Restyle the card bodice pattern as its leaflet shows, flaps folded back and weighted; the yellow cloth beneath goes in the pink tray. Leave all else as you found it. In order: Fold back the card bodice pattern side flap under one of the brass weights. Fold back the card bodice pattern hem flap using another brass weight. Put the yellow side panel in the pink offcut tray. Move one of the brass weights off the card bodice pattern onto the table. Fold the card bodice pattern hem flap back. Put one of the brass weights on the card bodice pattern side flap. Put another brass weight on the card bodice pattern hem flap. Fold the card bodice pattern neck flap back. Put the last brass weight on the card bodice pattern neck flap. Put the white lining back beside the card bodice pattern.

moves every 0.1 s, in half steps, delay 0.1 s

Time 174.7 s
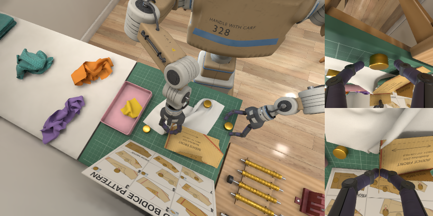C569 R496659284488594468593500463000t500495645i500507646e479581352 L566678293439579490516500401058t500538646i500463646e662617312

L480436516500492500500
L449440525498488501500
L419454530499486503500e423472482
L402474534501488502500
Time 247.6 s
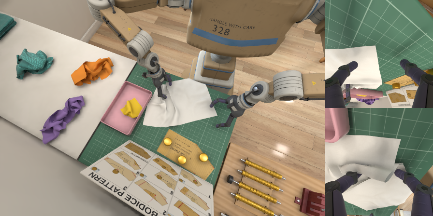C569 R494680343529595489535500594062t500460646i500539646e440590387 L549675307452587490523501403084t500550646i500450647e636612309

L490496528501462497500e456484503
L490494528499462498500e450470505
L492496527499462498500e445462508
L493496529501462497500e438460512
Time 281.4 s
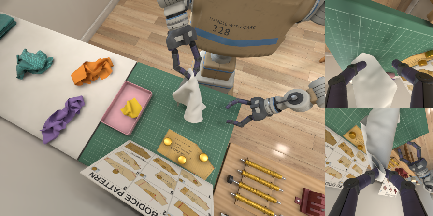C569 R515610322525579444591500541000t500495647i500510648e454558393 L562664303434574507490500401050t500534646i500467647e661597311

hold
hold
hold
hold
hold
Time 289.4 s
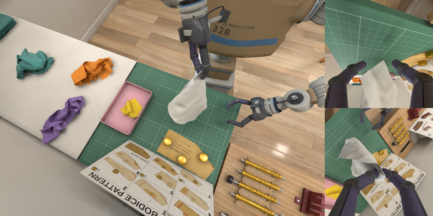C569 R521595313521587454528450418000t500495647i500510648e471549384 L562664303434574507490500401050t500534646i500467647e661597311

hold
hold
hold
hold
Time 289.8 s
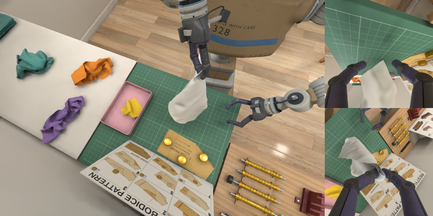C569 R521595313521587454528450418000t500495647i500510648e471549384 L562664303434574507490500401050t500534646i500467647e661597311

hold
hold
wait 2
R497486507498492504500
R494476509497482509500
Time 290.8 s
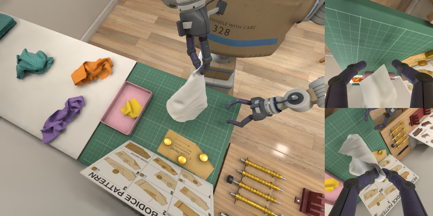C569 R519590315521587455544450426000t500495647i500510648e472547387 L562664303434574507490500401050t500534646i500467647e661597311

R501496502490456524500
R501498502487446528500e506492508
R501498504486438533500
R501498504483432536500
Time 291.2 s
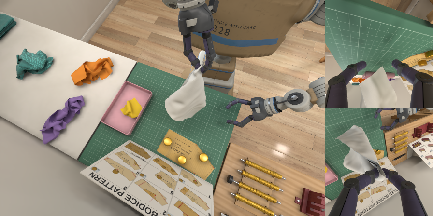C569 R519590315521587455575456450000t500495647i500510648e473545389 L562664303434574507490500401050t500534646i500467647e661597311

R499498503481430537500
R501498502484428537500
R501498502484428537500
R501498502481430537500
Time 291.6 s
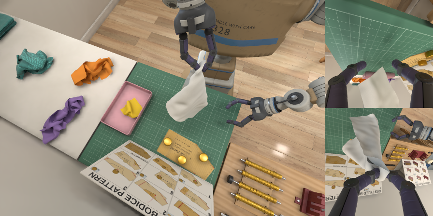C569 R519590315521587455597476499000t500496647i500510648e474544391 L562664303434574507490500401050t500534646i500467647e661597311

R502498503482428538500
R502496503482430538500
R502498503482428538500e500504493
R502500503484428537500
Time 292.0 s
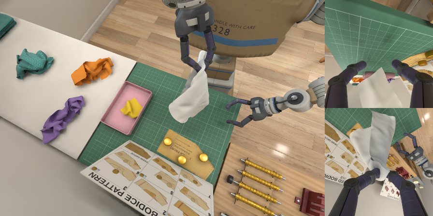C569 R519590315520587454587506549000t500496646i500511649e474543392 L562664303434574507490500401050t500534646i500467647e661597311

R499498503484430537500
R499496503482428538500e501502494
R501498504482428538500
R501498502482428538500
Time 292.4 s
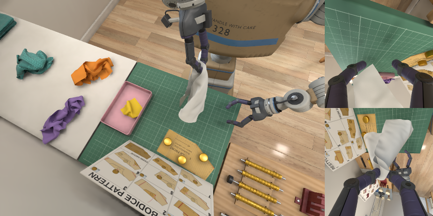C569 R519590315521587455553529580000t500497646i500511649e474543392 L562664303434574507490500401050t500534646i500467647e661597311

R502498503484430537500e501502494
R502498503483430536500
R499498503483430536500t500522487
R499496503481430537500e499500496
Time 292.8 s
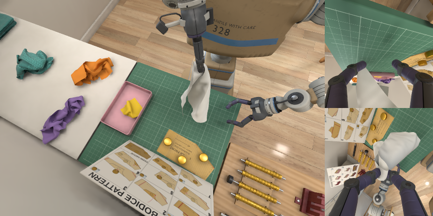C569 R520590315521587455491548587000t500497646i500511649e474543392 L562664303434574507490500401050t500534646i500467647e661597311

R501498504483434536500
R499500503485440532500
R501498502487448528500e503502493
R501496502490456524500
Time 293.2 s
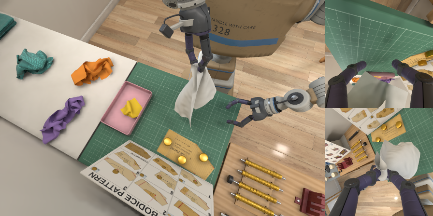C569 R519590315521587454442549566000t500497646i500511649e474543392 L562664303434574507490500401050t500534646i500467647e661597311

R499498503491464518500
R499496503493474514500
R499498503496486508500
R502498503499494503500
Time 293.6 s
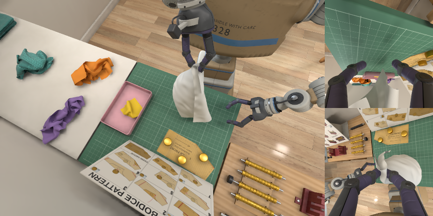C569 R519590315520586454424544548000t500497646i500511649e474543392 L562664303434574507490500401050t500534646i500467647e661597311

hold
hold
hold
hold
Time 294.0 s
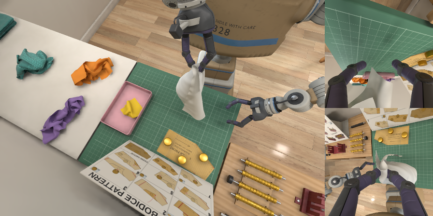C569 R520590315521587454422543546000t500497646i500511649e474543392 L562664303434574507490500401050t500534646i500467647e661597311

hold
hold
hold
hold
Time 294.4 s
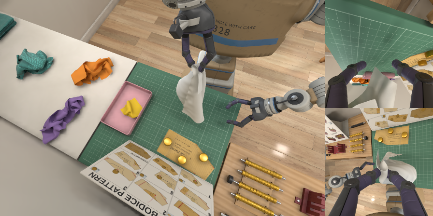C569 R519590315521587455422543546000t500497646i500511649e474543392 L562664303434574507490500401050t500534646i500467647e661597311

hold
hold
hold
hold
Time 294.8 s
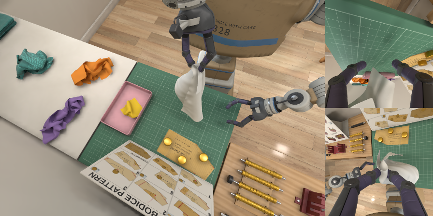C569 R519590315521587455422543546000t500497646i500511649e474543392 L562664303434574507490500401050t500534646i500467647e661597311

hold
hold
hold
hold
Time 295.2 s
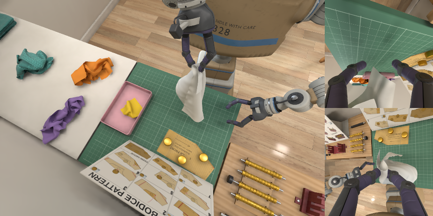C569 R519590315521587455422543546000t500497646i500511649e474543392 L562664303434574507490500401050t500534646i500467647e661597311

hold
hold
hold
hold
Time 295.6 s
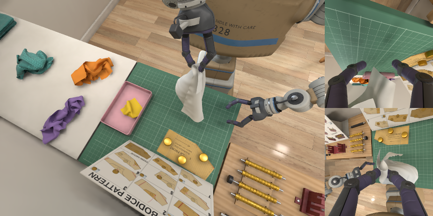C569 R520590315521587455422543546000t500497646i500511649e474543392 L562664303434574507490500401050t500534646i500467647e661597311

hold
hold
hold
hold
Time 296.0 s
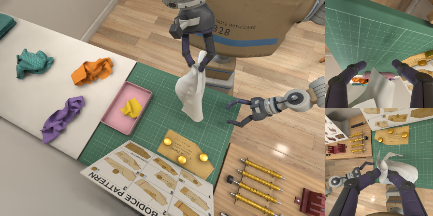C569 R520590315521587455422543546000t500497646i500511649e474543392 L562664303434574507490500401050t500534646i500467647e661597311

hold
hold
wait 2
L487484487502510506500t500502500i500498500
L471470471505522511500
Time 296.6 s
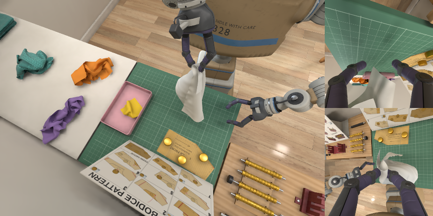C569 R520590315521587455422543546000t500497646i500511649e474543392 L562664303434574507490500401050t500534646i500467647e661597311

L460462462507528514500
L453458459507532517500
L448460462505532518500i500499500
L441464470504532517500
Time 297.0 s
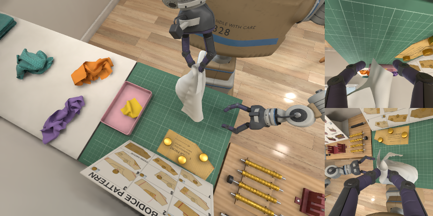C569 R519590315521587454422543546000t500497646i500511649e474543392 L555658296430567522472502404053t500536646i500466647e653597309

L437476485506530516500
L431484494507530517500
L437492499506526516500
L450492500503520512500
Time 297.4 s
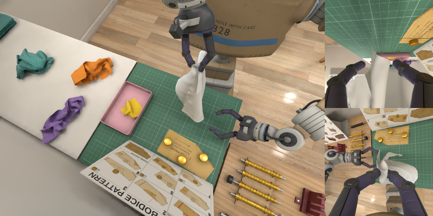C569 R519590315521587454422543546000t500497646i500511649e474543392 L541652292430557542450502413054t500536646i500465647e631599309

L472494502500512507500
hold
L502496503
hold
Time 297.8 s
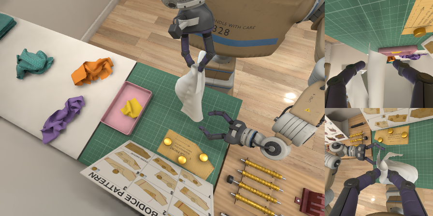C569 R519590315521587454423543546000t500497646i500511649e474543392 L534651292432553550441500419054t500536646i500465647e616602313

hold
hold
hold
hold
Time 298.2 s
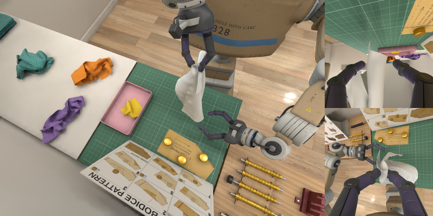C569 R519590315521587454423543546000t500497646i500511649e474543392 L534651292431553550441500419054t500536646i500465647e617602313

hold
L493500512t500495500i500505500
L482504519
L475504524t500495500i500505500
L475504524500498500500t500495500i500505500
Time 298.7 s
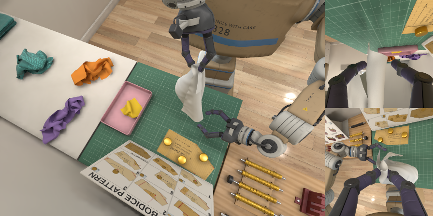C569 R519590315521587455423543546000t500497646i500511649e474543392 L531652295431553550441500419045t500531646i500469647e615603313

L476502526t500495500i500505500
L478502522t500494500i500506500
L488500515t500494500i500506500
Lt500494500i500506500
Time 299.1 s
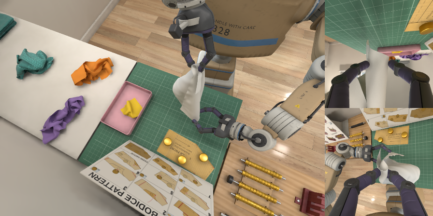C569 R519590315521587454423543546000t500497646i500511649e474543392 L526653298431553549442500419032t500524646i500475647e614603314

Lt500494500i500506500
Lt500494500i500506500
Lt500494500i500506500
Lt500494500i500506500
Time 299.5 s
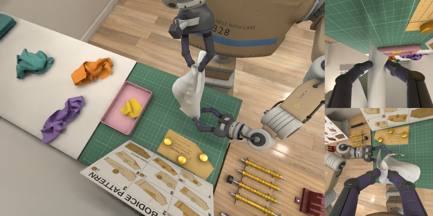C569 R519590315521587455423543546000t500497646i500511649e474543392 L526653298431553549442500419018t500517646i500482647e614603314

Lt500494500i500506500
Lt500495500i500506500
Lt500494500i500506500
Lt500494500i500506500
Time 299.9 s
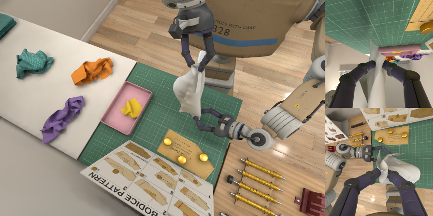C569 R519590315521587454423543546000t500497646i500511649e474543392 L526653298431553549442500419006t500511646i500488647e614603314

Lt500494500i500506500
Lt500494500i500506500
Lt500493499i500508499
Lt500496499i500505498
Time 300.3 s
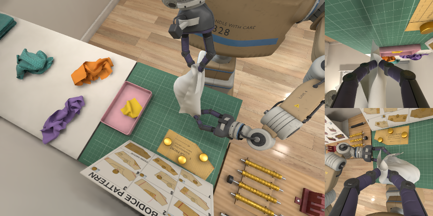C569 R519590315521587454423543546000t500497646i500511649e474543392 L526653298431553549442500418000t500507648i500490649e614603314

Lt500487494i500519491
Lt500479489i500530483
Lt500474485i500537477
hold
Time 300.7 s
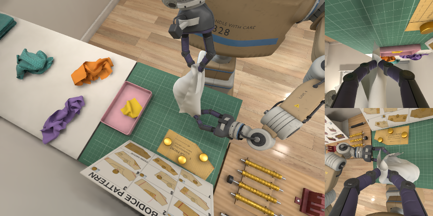C569 R519590315521587454423543546000t500497646i500511649e474543392 L526653298431553549442500418000t500506648i500490649e614603314

hold
hold
hold
hold
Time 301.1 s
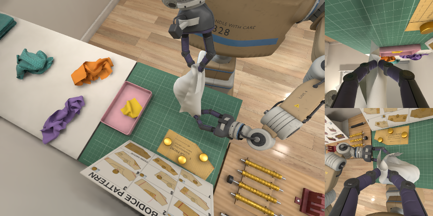C569 R519590315521587454423543546000t500497646i500511649e474543392 L526653298431553549442500418000t500506648i500490649e614603314

hold
hold
hold
hold
hold
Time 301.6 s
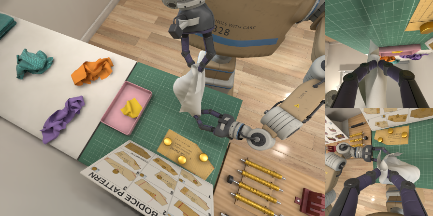C569 R519590315521587454423543546000t500497646i500511649e474543392 L526653298431553549442500418000t500506648i500490649e614603314

hold
hold
hold
hold
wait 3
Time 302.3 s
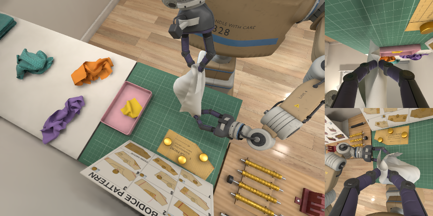C569 R519590315521587454423543546000t500497646i500511649e474543392 L526653298431553549442500418000t500506648i500490649e614603314

hold
hold
hold
hold
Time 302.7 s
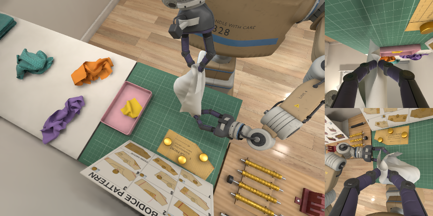C569 R519590315521587454423543546000t500497646i500511649e474543392 L526653298431553549442500418000t500506648i500490649e614603314

hold
hold
hold
R499498503501506497500 L506496501
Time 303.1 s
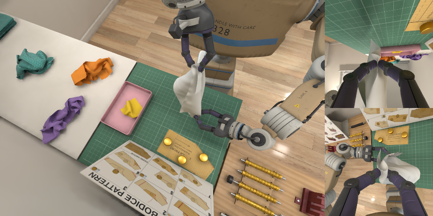C569 R519590315521587454423543546000t500497646i500511649e474543392 L526653298431553549442500418000t500506648i500490649e614603314

R495500503503512493500 L510494501499498498500
R493500504503514491500 L512492499
R493500504503516491500 L513492498499498498500
R492500506503518491500 L513492498499498498500
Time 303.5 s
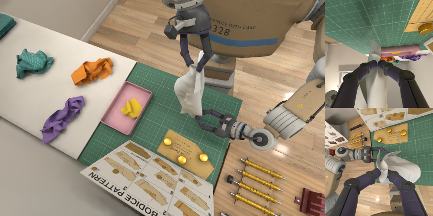C569 R518590315522586454429546553000t500497646i500511649e472544392 L527653298431554548443500418000t500506648i500490649e615603313

R492502506505520489500 L513492498498498497500
R493502507505520489500 L513492498498498497500
R492502506505520489500 L515492497498498497500
R492502506506522487500 L515490497498496497500
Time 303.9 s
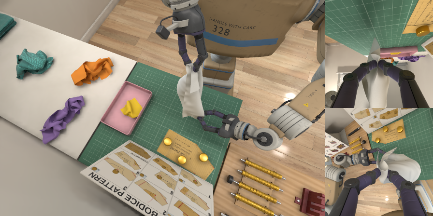C569 R516591316522586454442549565000t500497646i500511649e469545393 L530652296431556546444500417000t500506648i500490649e618600312

R490504507506524487500 L514488496498496497500
R489504505506524487500 L515490497498498497500
R489502505507524486500 L515490497498498497500
R487504506507526486500 L517488496498496497500
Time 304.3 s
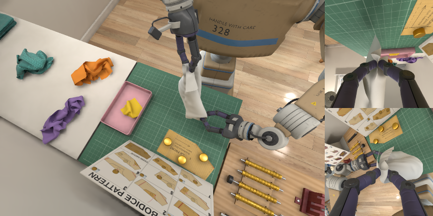C569 R513592317523586454460551576000t500497646i500511649e466547393 L533650295432559544446500416000t500506648i500490649e621598311

R487504506507526486500 L514486496498496497500
R488504508506526484500 L515488497498498497500
R487504506506528484500 L515488497498496497500
R487506506508528483500 L515486497498496497500
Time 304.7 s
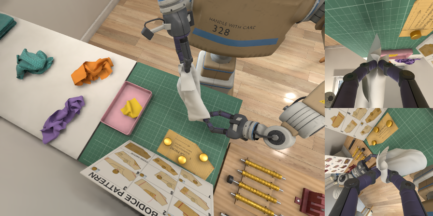C569 R510594318523585454481551584000t500497646i500511649e463550393 L535648293432561541449500414000t500506648i500490649e624595311

R487506506508528483500 L512486497498496497500
R486506504509528484500 L512488497497496495500
R484506506509528484500 L511486498497496495500
R487506506508530483500 L511484498497496495500
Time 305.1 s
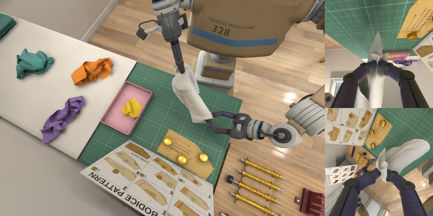C569 R506596318524585454505546589000t500497646i500511649e459552394 L537646292433564537452500412000t500506648i500490649e626592311

R487506506508528483500 L509486499498498497500
R484506506509528482500 L509486499498498497500
R484508506509528482500 L509486499499496496500
R486508504508530483500 L507484500498496494500
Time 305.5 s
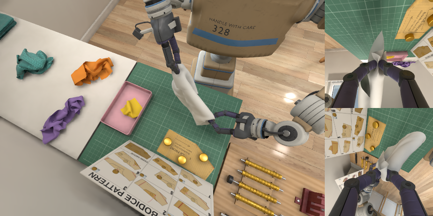C569 R503598319526585454530538588000t500497646i500511649e456556394 L539643291434566535454500411000t500506648i500490649e627589311

R486506504509530484500 L506484501497496495500
R486506504510528483500 L506484501497496495500
R487508506509528482500 L504484499498496497500
R486508504508528483500 L504484499498496497500
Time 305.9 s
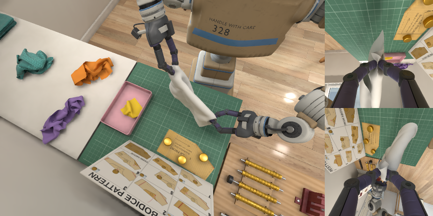C569 R500599319527585454549529582000t500497646i500511649e454558395 L539641291435569532456500410000t500506648i500490649e628587312

R486508504509528484500 L504484499498496497500
R486508504510526483500 L506482501498496497500
R486508504510526483500e489512505 L506482501499496496500
R485508503509526484500e490510507 L504482499498496494500
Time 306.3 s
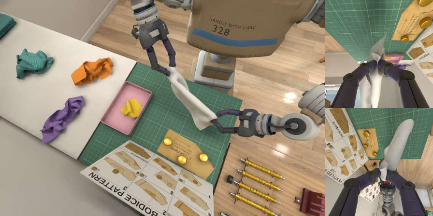C569 R496602320529584455569515571000t500497646i500511649e450561396 L540638290436571529459500409000t500506648i500490649e628584313

R488508503509526484500 L503484501497496495500
R488510503509526484500 L503484501498496497500
R488508503509526484500 L506482501498496497500
R487508502509524484500 L506484501499498496500
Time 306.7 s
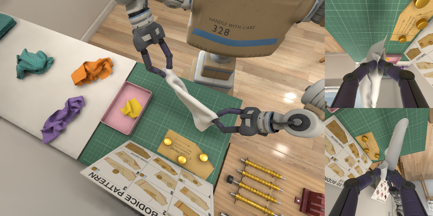C569 R493604320530584454582502557000t500497646i500511649e448564398 L540635289438574526462500408000t500506648i500490649e627581314

R488508503507522486500 L504484502498498497500
R489508502508522487500 L503484501498496497500
R489506502508522487500 L503482501498496497500
R491506501508520487500e496504505 L503484501499498496500
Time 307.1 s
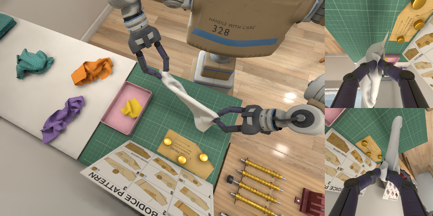C569 R490607320531584455590490543000t500497646i500511649e446567398 L540632289439576524464500407000t500506648i500490649e626578315

R489508502508520487500e497500509 L503486501498498497500
R491506504507518488500e497502507 L502486503499498498500
R492506503505516489500 L502486503499496498500
R492506503506516491500 L504486502
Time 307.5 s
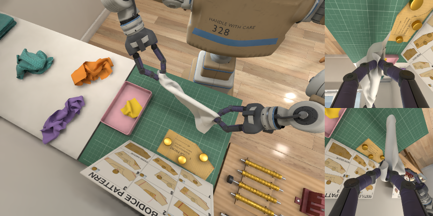C569 R488608321532583455593481531000t500497646i500511649e445567400 L540630289440577522465500406000t500506648i500490649e625576316

R491506501506516491500 L503488501498498497500
R494504502506514491500 L503488501
R494504502504512492500 L502490503501498497500
hold
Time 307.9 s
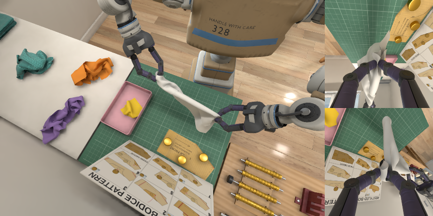C569 R485610320533583455594473519000t500497646i500511649e443569401 L540628288442579521467500406000t500506648i500490649e624574317

R501498502502502499500 L504496502
hold
hold
L502498503
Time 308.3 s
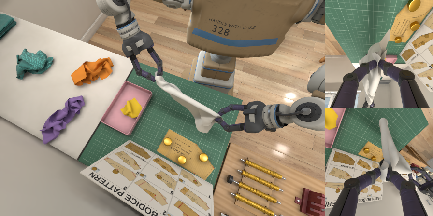C569 R485610320533583455594472518000t500497646i500511649e443570401 L540627288442579521467500406000t500506648i500490649e623574317

hold
R504496502
hold
hold
R504496502
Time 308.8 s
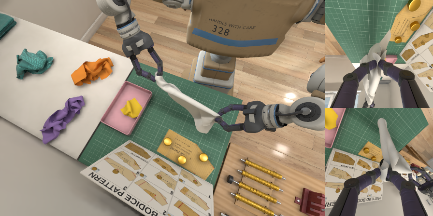C569 R485610320533583455594472518000t500497646i500511649e443569401 L540627288442579521467500406000t500506648i500490649e623574317

hold
hold
hold
hold
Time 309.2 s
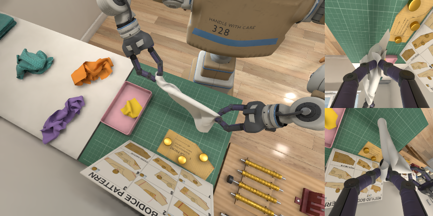C569 R485610320533583455594472518000t500497646i500511649e443569401 L540627288442579521467500406000t500506648i500490649e623574317

hold
hold
hold
hold
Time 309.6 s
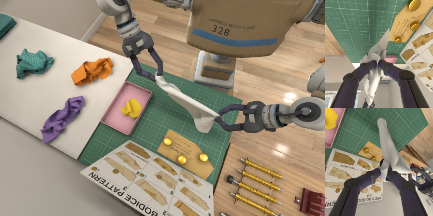C569 R485610320533583455594472518000t500497646i500511649e443569401 L540627288442579521467500406000t500506648i500490649e623574317

hold
hold
hold
hold
